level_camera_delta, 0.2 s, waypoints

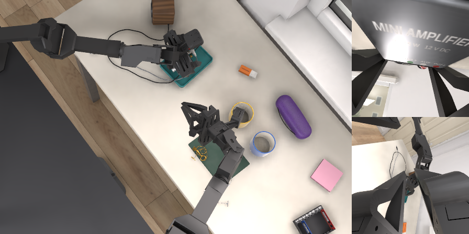R 113 1401 405, -63 28 72, -1 -94 35, 16. L 156 1544 626, 63 71 31, -41 -3 91, 63. Camera 2449, 6 96 26, 100 -6 0

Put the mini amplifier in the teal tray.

R500500501500499500500 L501499501500500500495
